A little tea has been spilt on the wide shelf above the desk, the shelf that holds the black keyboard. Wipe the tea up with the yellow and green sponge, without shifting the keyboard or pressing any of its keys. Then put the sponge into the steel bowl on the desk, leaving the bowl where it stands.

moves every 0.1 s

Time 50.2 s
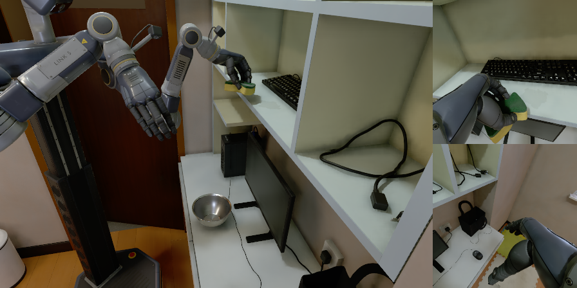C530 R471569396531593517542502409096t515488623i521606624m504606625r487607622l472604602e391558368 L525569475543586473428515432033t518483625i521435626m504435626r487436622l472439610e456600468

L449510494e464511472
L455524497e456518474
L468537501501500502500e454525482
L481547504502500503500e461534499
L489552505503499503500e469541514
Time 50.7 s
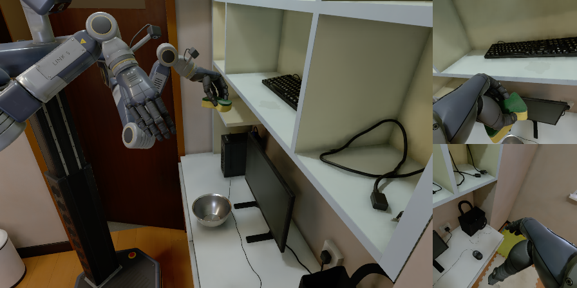C530 R471569396532593517542503409096t515488623i521606624m504606625r487607622l472604602e391558368 L507587475541588474427514433033t518483625i521435626m504435626r487436622l472440610e434612458

L493553506502499502500
L495553506501500502500
L495552506502500502500
L494552506502500502500
L493552505501499502500
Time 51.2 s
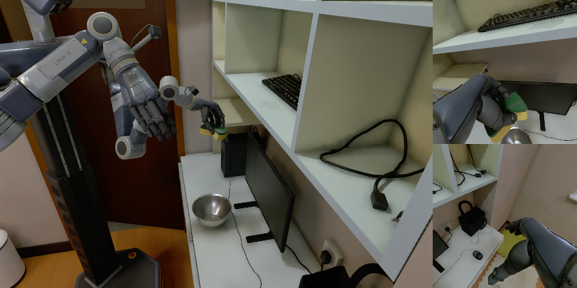C530 R471569396531593517542502409096t515488623i521606624m504606625r487607622l472604602e391558368 L504617478538590477427514433033t518483625i521435626m504435626r487436622l472439610e418634475

L494551505501499502500
L495552505502500502500
L495553506502500502500
L494552506
L494552505501500502500
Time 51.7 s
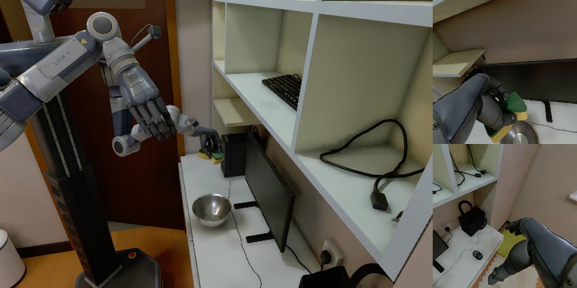C530 R471569396531593517542502409096t515488623i521606624m504606625r487607622l472604602e391558368 L502646480535591480427514433033t518483625i521435626m504435626r487436622l472440610e405645499

L494552505502500502500
L494552505502499502500
L494552504
L495552504501500501500
L496552504502500502500
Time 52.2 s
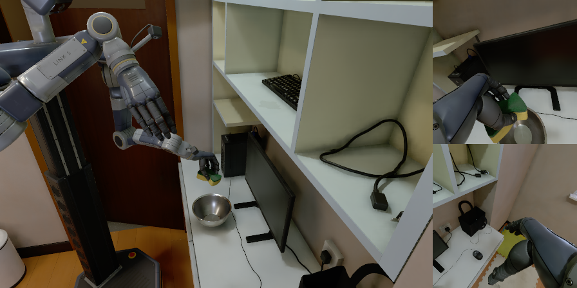C530 R471569396531593517542502409096t515488623i521606624m504606625r487607622l472604602e391558368 L499676483533593484427514433033t518483625i521435626m504435626r487436622l472440610e399646517

L496551503502500502500
L497550502502500502500
L498545501
L498537500501500501500
L498527501
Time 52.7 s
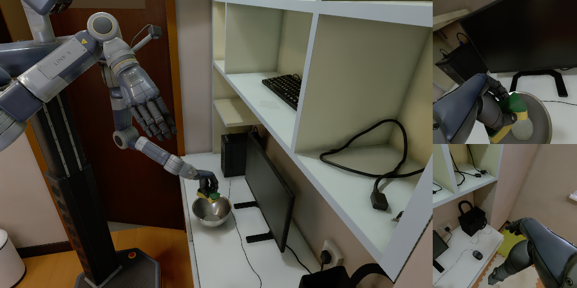C530 R471569396531593517542502409096t515488623i521606624m504606625r487607622l472604602e391558368 L499701483530595487427514433033t518483625i521435626m504435626r487436622l472440610e399646518

L499519501
L499510500
hold
hold
hold
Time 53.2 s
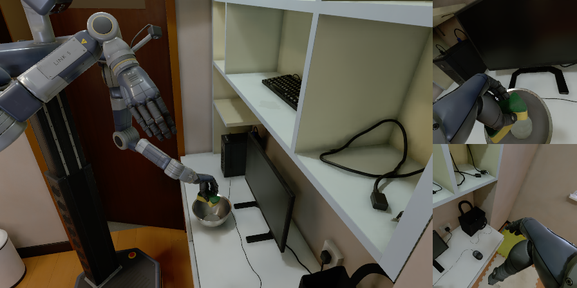C530 R471569396531593517542502409096t515488623i521606624m504606625r487607622l472604602e391558368 L499705483530594486427513433033t518483625i521435626m504435626r487436622l472440610e399646517

L499510501
L499521501
L499528501
L499532500500499500500
L499534500
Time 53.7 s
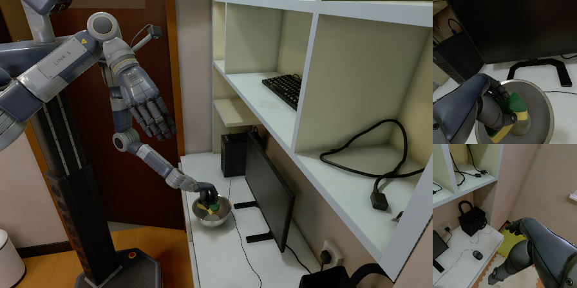C530 R471569396531593517542502409096t515488623i521606624m504606625r487607622l472604602e391558368 L499719483530595487428513432033t518483625i521435626m504435626r487436622l472440610e400646512

L499533500
L499528501501500500500
L499522501
L499516500500500500500
L498511500
